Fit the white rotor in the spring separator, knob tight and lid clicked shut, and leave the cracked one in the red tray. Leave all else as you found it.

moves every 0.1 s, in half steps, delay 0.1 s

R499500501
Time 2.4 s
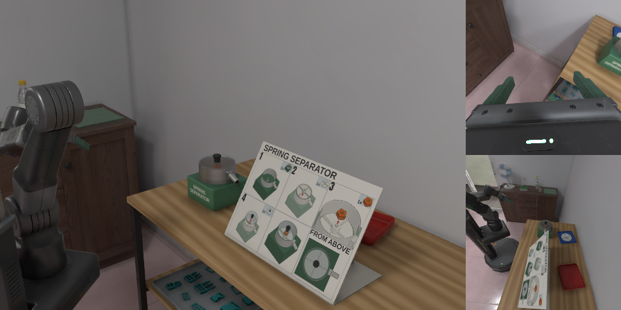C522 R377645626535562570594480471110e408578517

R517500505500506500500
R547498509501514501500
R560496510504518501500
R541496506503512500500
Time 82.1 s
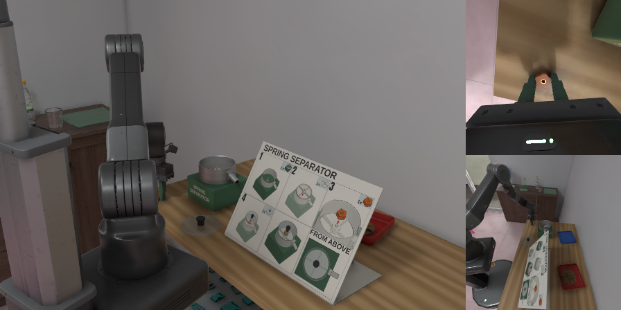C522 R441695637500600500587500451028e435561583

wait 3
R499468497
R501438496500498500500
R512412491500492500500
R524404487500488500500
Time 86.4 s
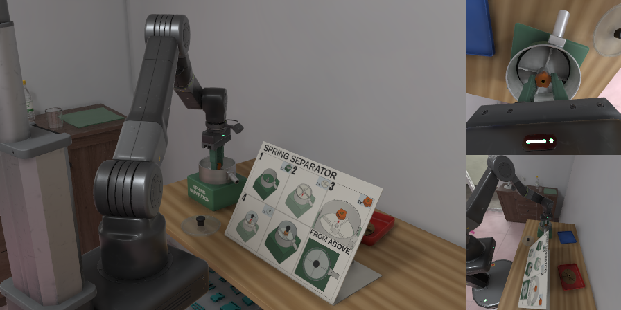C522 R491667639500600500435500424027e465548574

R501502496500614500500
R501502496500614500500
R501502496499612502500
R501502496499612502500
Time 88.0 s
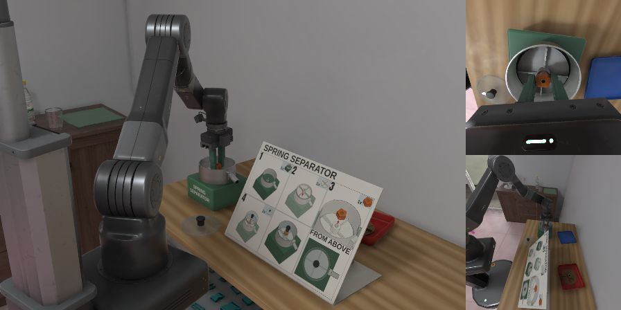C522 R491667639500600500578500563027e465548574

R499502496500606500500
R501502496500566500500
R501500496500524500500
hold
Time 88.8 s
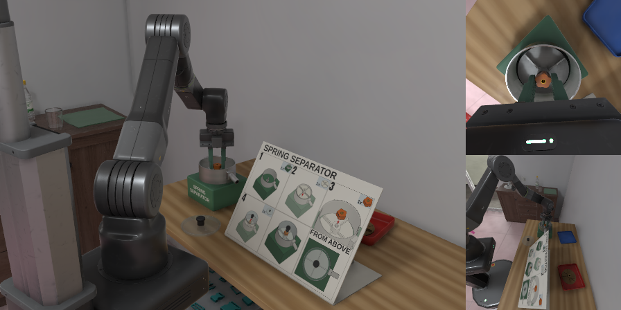C522 R491667639500600500600500507027e465548574

hold
hold
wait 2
R499498497
R499498497500492500500
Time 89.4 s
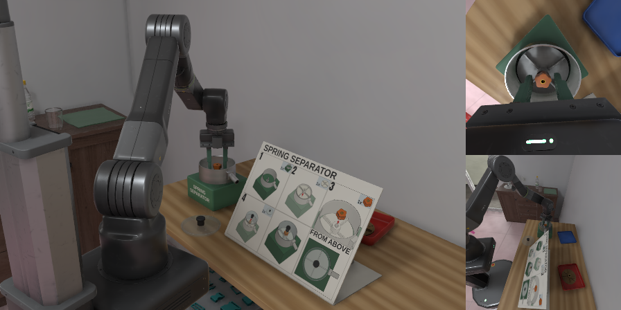C522 R491668639500600500600500507038e465548574

R501498498500454500500
R501496498500412500500
R501496498500392500500
R501496498500388500500
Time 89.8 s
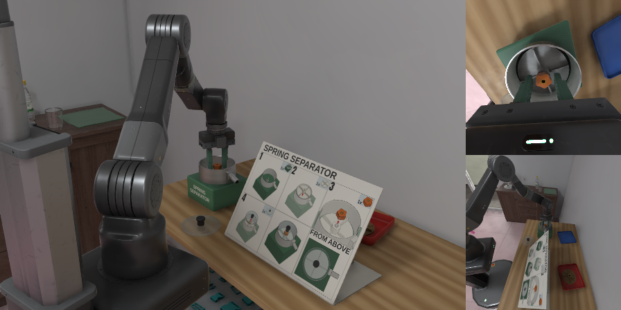C522 R491668639500600500582500557038e465548574

R501498498500388500500
R501498498500388500500
R499498496500388500500
R499496496500388500500
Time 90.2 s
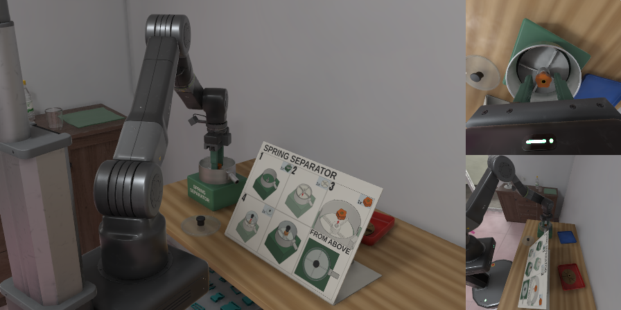C522 R491667639500600500513500599038e465548574

R501496498500388500500
R501498498500388500500
R501500498500390500500
R501498498500390500500
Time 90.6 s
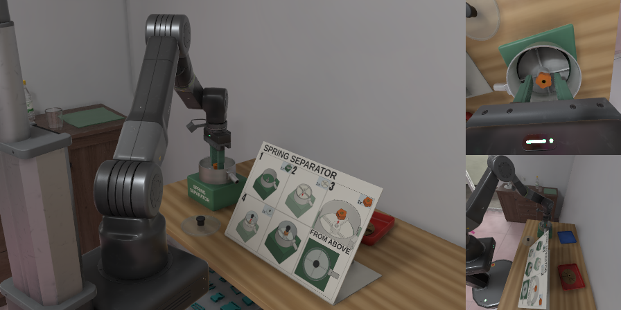C522 R491667639500600500435500576038e465548574

R501498498500388500500
R501498496500388500500
R501498496500388500500
R499498497500388500500
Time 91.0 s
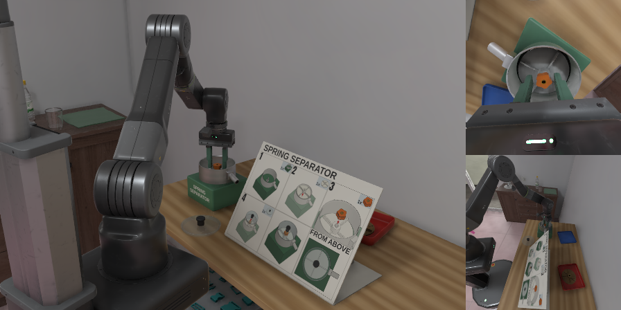C522 R491667639500600500400500504038e465548574

R499498497500388500500
R501498498501388498500
R501498498501388498500
R501498498500388500500
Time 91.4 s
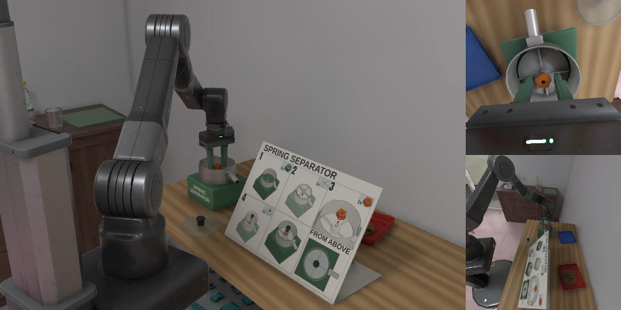C522 R491667639500600500430500428038e465548574

R501498496500388500500
R501498496500388500500
R499498497500388500500
R499498497500388500500
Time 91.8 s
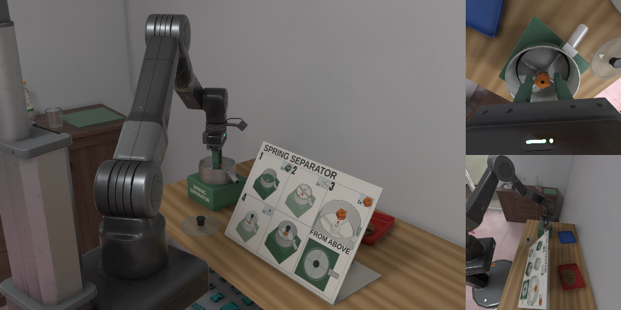C522 R491667639500600500506500400038e465548574

R501498498500388500500
R501498498502388501500
R501498498502388501500
R501498496500396500500
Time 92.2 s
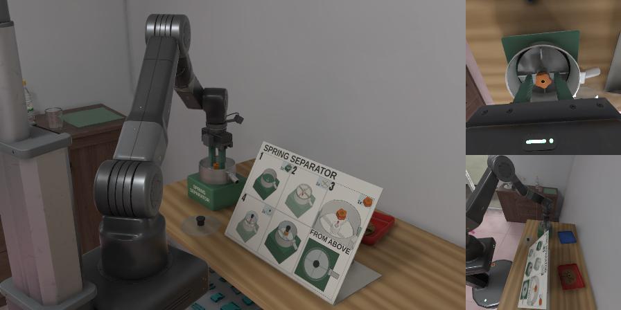C522 R491667639500600500578500438038e465548574

R501498498501436498500
R501498498500476500500
R499498497500496500500
R501498496500500500461
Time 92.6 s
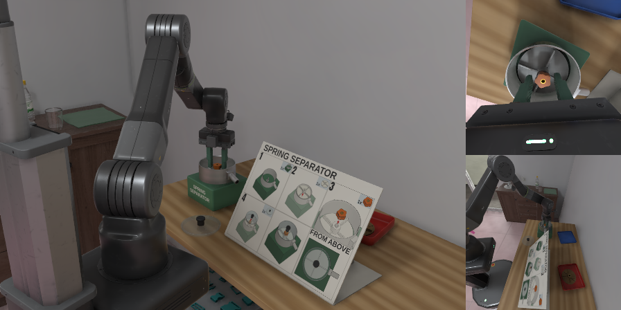C522 R491667639500600500593500463038e465548574

hold
R501498498
hold
hold
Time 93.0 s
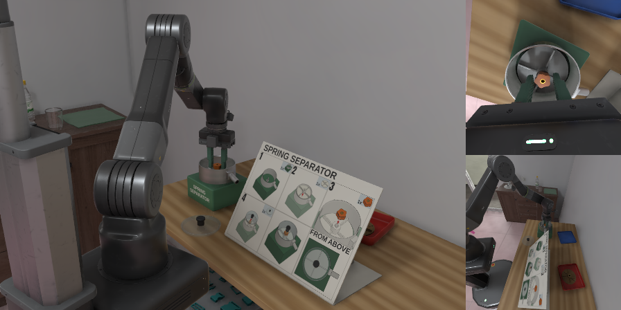C522 R491667639500600500593500463028e465548574

hold
R501498496500508500500
R501498496500546500500
R501498496500588500500
R501498496500608500500
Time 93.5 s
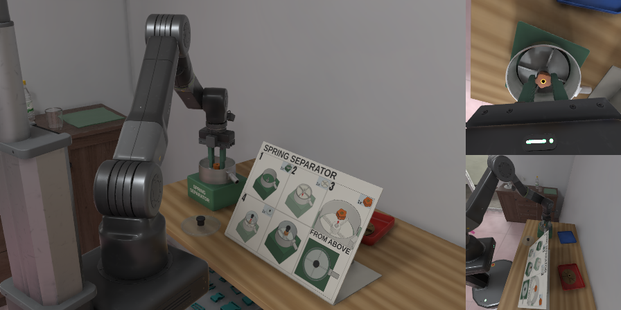C522 R491667639500600500582500443028e465548574

R501498496500612500500
R501498496500614500500
R501498496500614500500
R501498496500612500500
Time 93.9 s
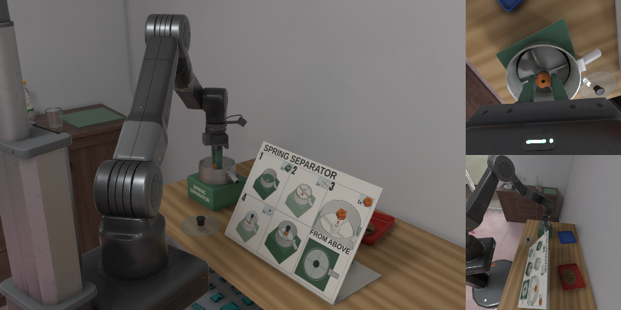C522 R491667639500600500513500401028e465548574

R501498496500612500500
R501498496500614500500
R501498496502614501500
R502498494502612501500
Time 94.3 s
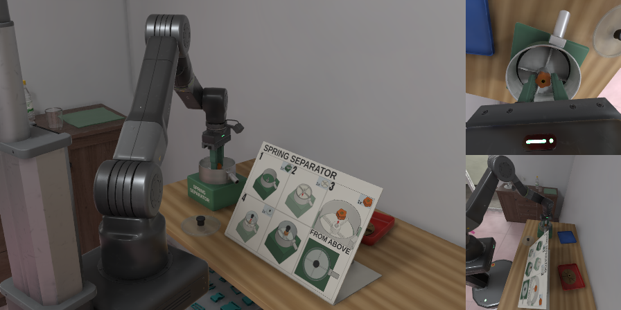C522 R491667639500600500435500424028e465548574

R502498494500612500500
R502498494500614500500
R502498494500614500500
R502498494500612500500
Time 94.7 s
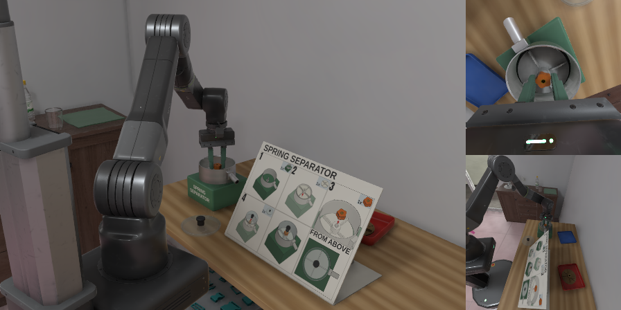C522 R491667639500600500400500497028e465548574

R500498494499612502500
R500498494499612502500
R499498496499612502500
R499498496499614502500
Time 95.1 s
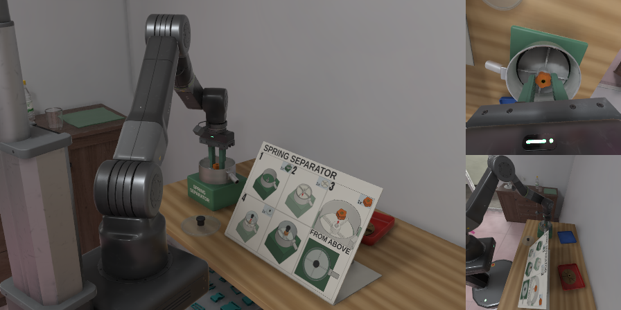C522 R491667639500600500430500571028e465548574

R499498496501614503500
R499498496502612501500
R499498496502612501500
R499498496502612501500
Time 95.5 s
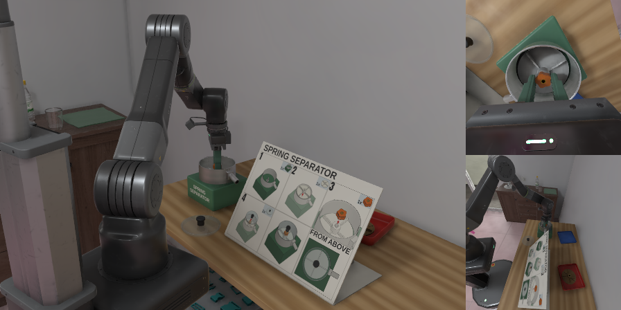C522 R491667639500600500506500600028e465548574

R499498496502612501500
R499498496502614501500
R501498496502614501500
R501498496502612501500
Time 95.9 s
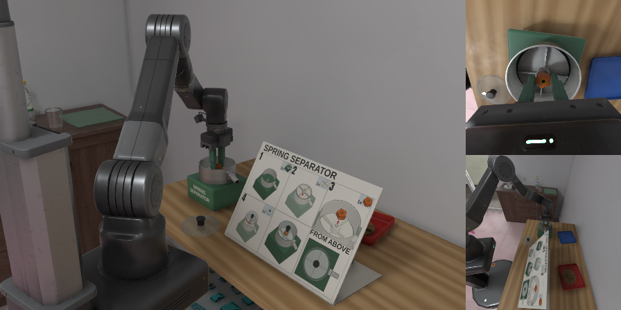C522 R491667639500600500578500563028e465548574

R501498496500604500500
R501498496500566500500
R501498496500526500500
hold
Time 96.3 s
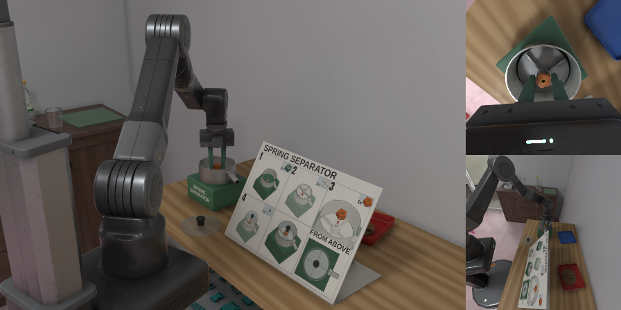C522 R491667639500600500600500508028e465548574

hold
R501498496500498500511
hold
hold
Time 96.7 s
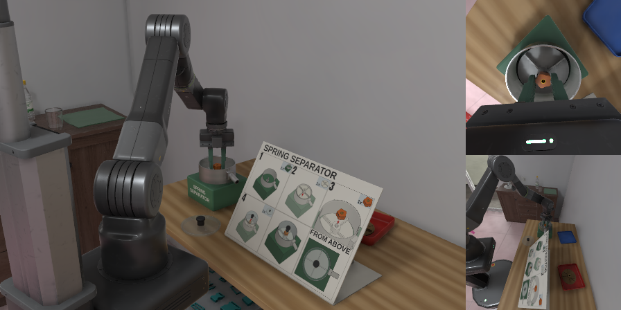C522 R491667639500600500600500507029e465548574

hold
R499498497500492500500
R499498497500454500500
R499498497500412500500
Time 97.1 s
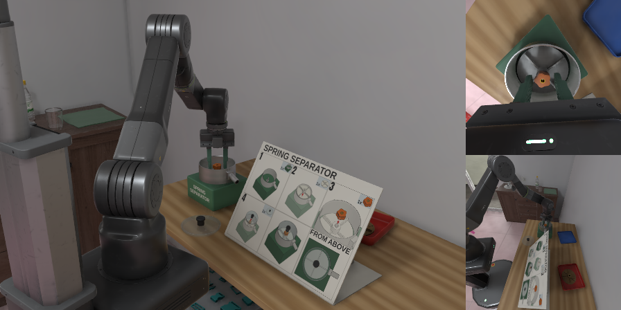C522 R491667639500600500599500513039e465548574

R501498498500392500500
R501498498500388500500
R501498498502388501500
R501498498502388501500
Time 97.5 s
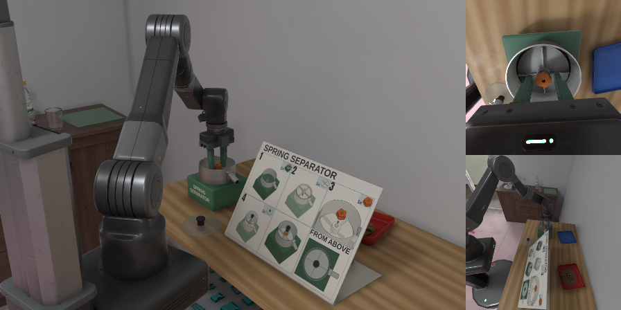C522 R491667639500600500560500580039e465548574

R501498498500388500500
R501498498501388498500
R499498497500390500500
R499498496500390500500
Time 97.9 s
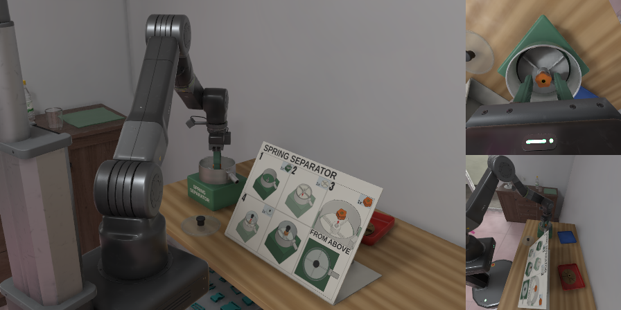C522 R491668639500600500482500598039e465548574

R501498496500388500500
R501498498501388498500
R501498498501388498500
R499498497500388500500
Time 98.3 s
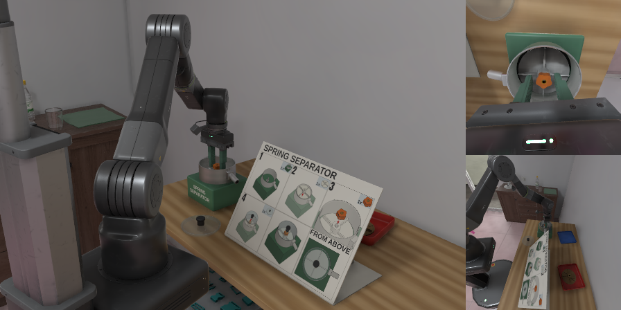C522 R491668639500600500415500553039e465548574

R501498496500388500500
R501498498500388500500
R501498498500388500500
R501498498501388498500
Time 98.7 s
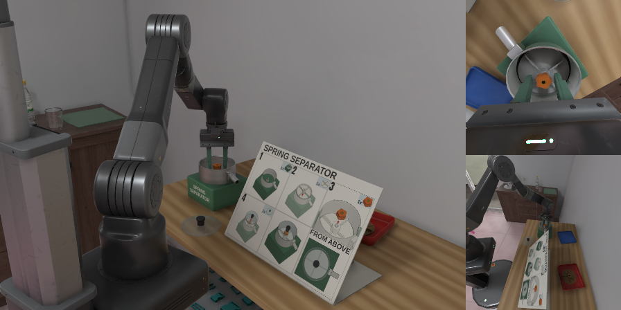C522 R491667639500600500404500473039e465548574

R501498496501388498500
R499498497500388500500
R499498497500388500500
R501498498501388498500
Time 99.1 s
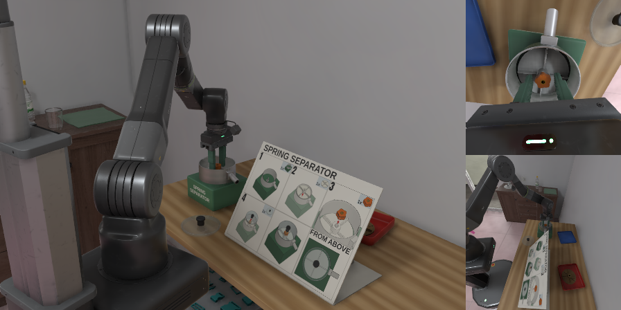C522 R491667639500600500456500410039e465548574

R501498496501388498500
R501498498500388500500
R501498498500388500500
R501498498500388500500
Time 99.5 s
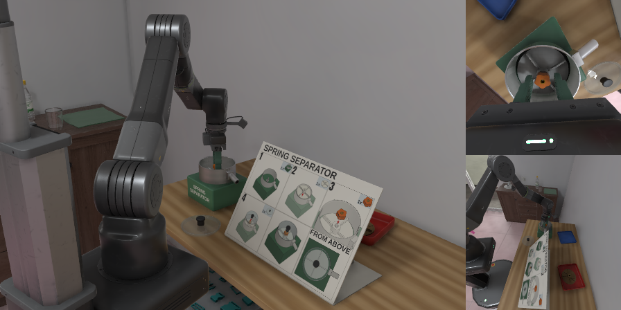C522 R491667639500600500537500407039e465548574

R499498496500390500500
R499498497500396500500
R501498498500434500500
R501498498502476501500
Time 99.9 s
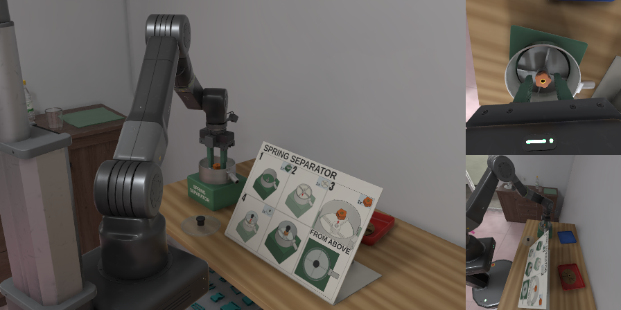C522 R491667639500600500591500459039e465548574

hold
R501498496500500500461
hold
hold
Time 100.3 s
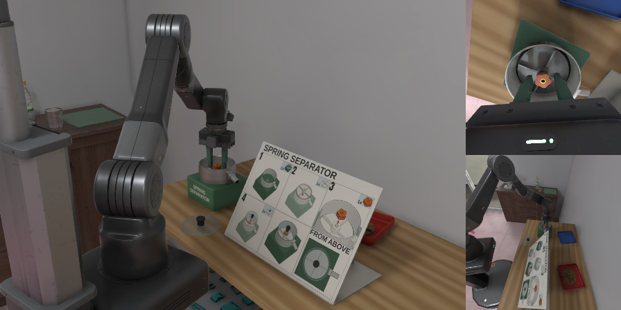C522 R491667639500600500593500463039e465548574

hold
hold
hold
R501498496500508500500
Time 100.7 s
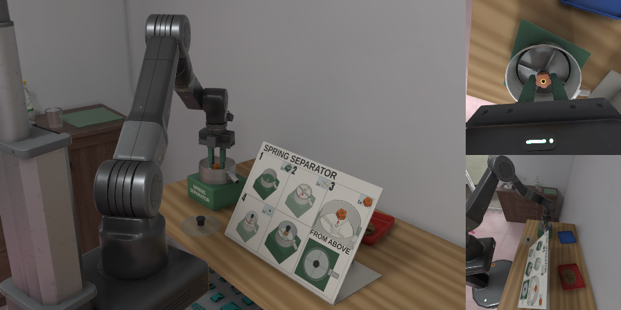C522 R491668639500600500593500463027e465548574

R501498496500546500500
R501498496500588500500
R501498496500608500500
R501498496500612500500
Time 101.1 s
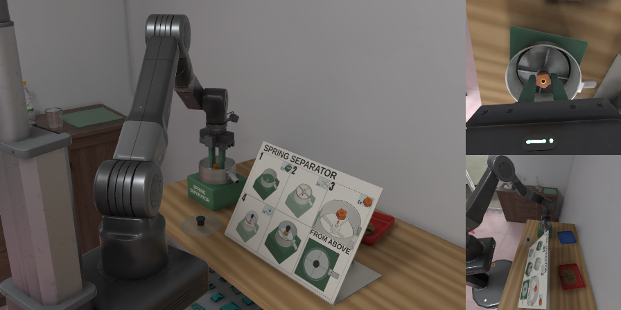C522 R491668639500600500569501427027e465548574

R501498496500614500500
R501498496500614500500
R501498496500612500500
R501498496500612500500
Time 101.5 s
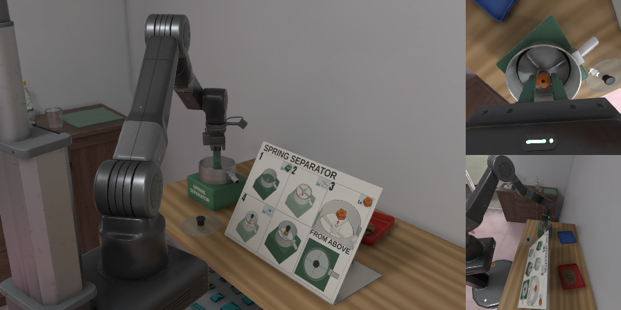C522 R491668639500600500492500400027e465548574

R501498496500612500500
R502498494499614502500
R502498494499614502500
R502498494499612502500
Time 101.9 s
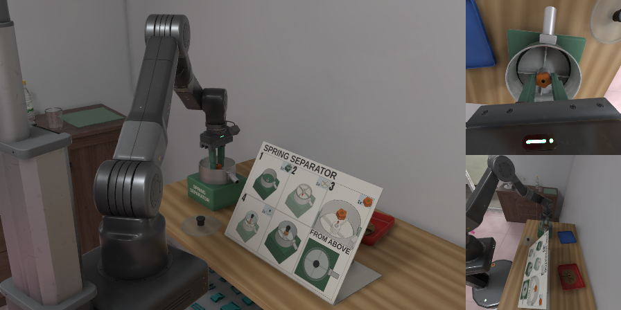C522 R491668639500600500421500439027e465548574

R502498494499612502500
R502498494499614502500
R500498494499614502500
R500498494499612502500
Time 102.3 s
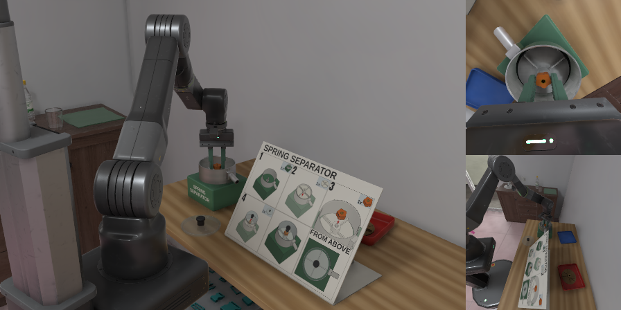C522 R491668639500600500402500517027e465548574

R500498494499612502500
R500498494501612503500
R499498496501612503500
R499498496499614502500
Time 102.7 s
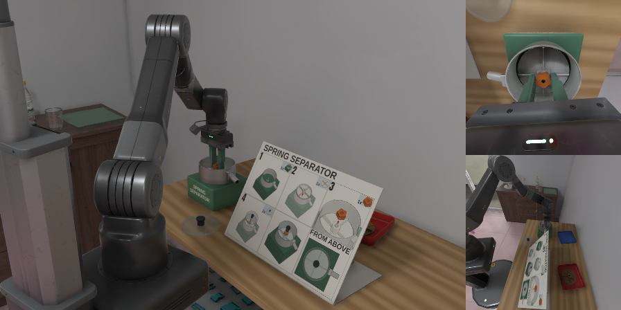C522 R491668639500600500446500584027e465548574

R499498496500614500500
R499498496502612501500
R499498496502612501500
R499498496500612500500
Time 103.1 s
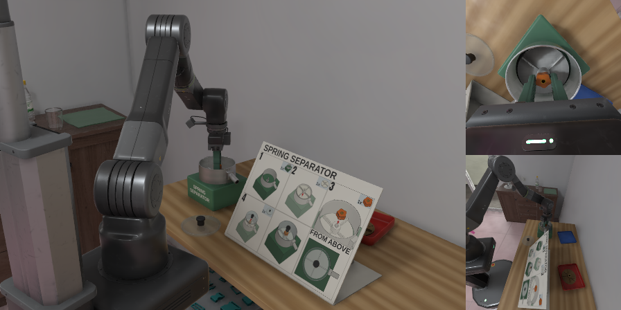C522 R491668639500600500526500596027e465548574

R499498496500612500500
R499498496502614501500
R501498496502614501500
R501498496500604500500
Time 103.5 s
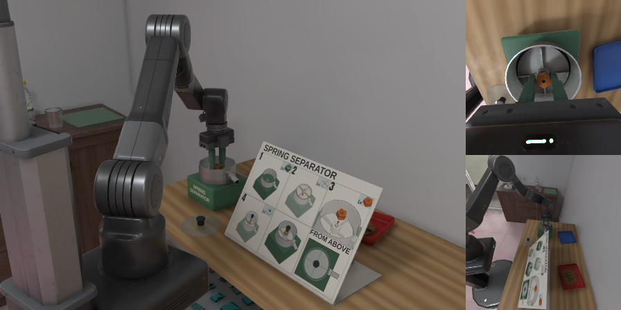C522 R491668639500600500589500545027e465548574

R501498496500566500500
hold
R501498496500504500500
hold
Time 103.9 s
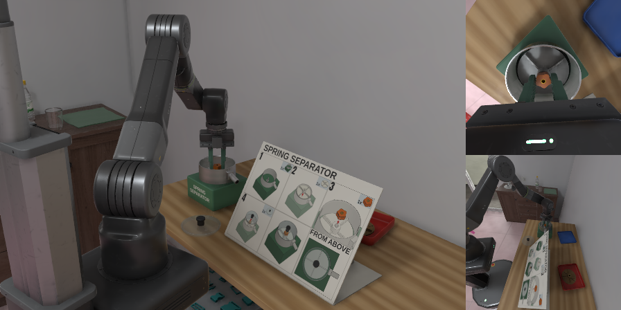C522 R491668639500600500600500507027e465548574

R501498496500500500512
hold
hold
hold
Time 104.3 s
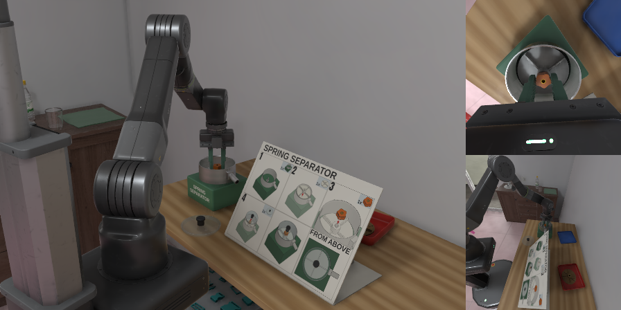C522 R491668639500600500600500507039e465548574

R499498497500492500500
R498498499500454500500
R499498497500412500500
R501498498500392500500
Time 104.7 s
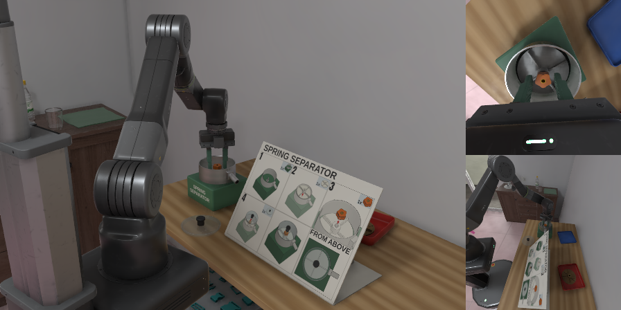C522 R491668639500600500592500539039e465548574

R501498498500388500500
R501498498500388500500
R501498498500388500500
R501498498500388500500
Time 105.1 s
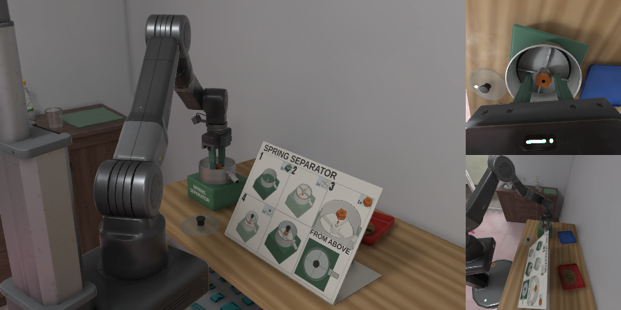C522 R491668639500600500533500594039e465548574

R499498496500388500500
R499498496500388500500
R501498498500388500500
R501498498500388500500
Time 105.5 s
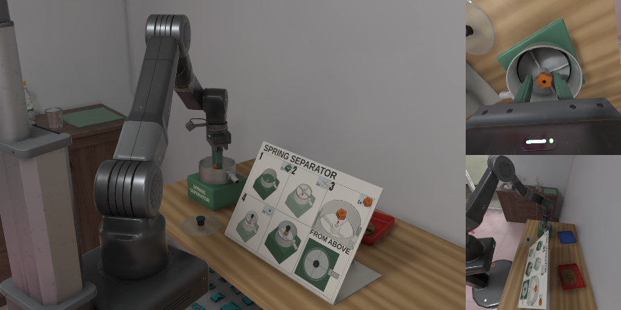C522 R491668639500600500452500588039e465548574

R501498498500388500500
R501498498500388500500
R501498498500388500500
R499498496500388500500
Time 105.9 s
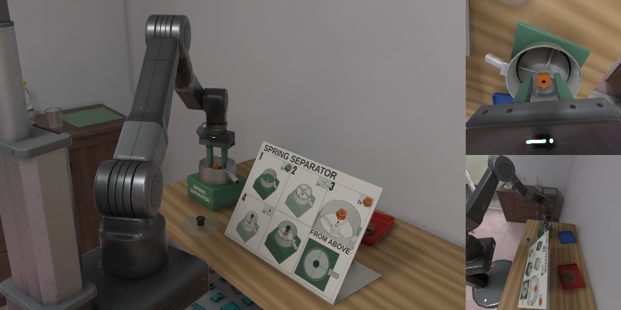C522 R491668639500600500403500524039e465548574

R499498496500388500500
R501498498501388498500
R501498498501388498500
R501498498500388500500
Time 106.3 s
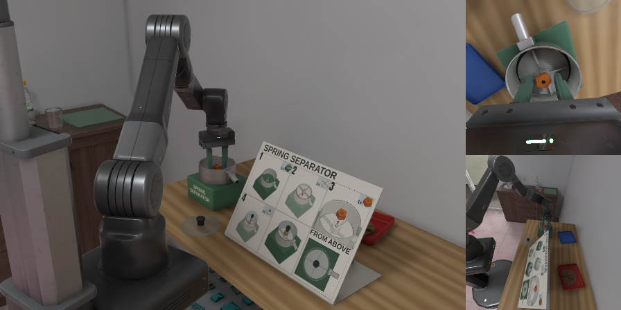C522 R491668639500600500417500444039e465548574

R501498498500388500500
R501498498500390500500
R499498496500390500500
R499498496500388500500
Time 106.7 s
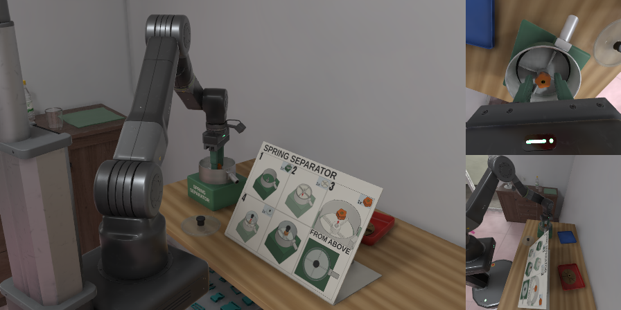C522 R491668639500600500485500401039e465548574

R501498498500388500500
R501498498500388500500
R501498498502388501500
R501498498502388501500
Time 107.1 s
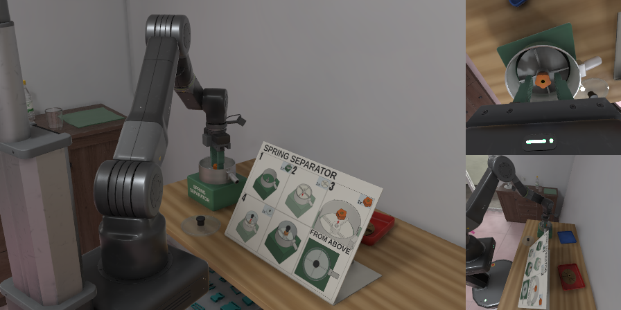C522 R491668639500600500563500423039e465548574

R501498498501396498500
R501498498501434498500
R499498496500476500500
hold
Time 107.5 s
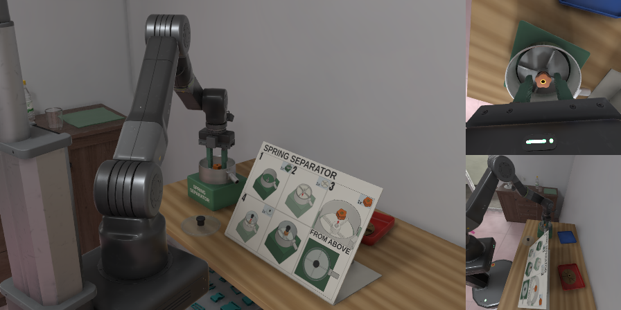C522 R491668639500600500593500463039e465548574

R501498498500500500461
R501498498
hold
hold
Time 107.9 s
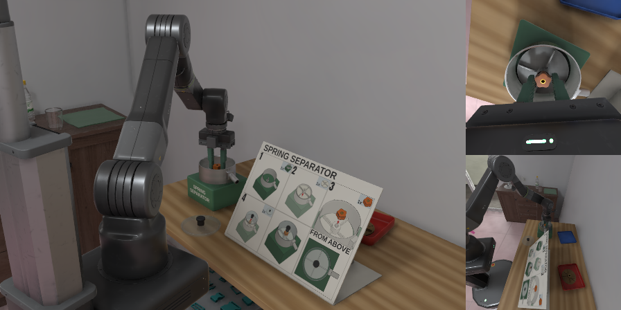C522 R491668639500600500593500463027e465548574

R501498496500508500500
R501498496500546500500
R501498496502588501500
R501498496502608501500
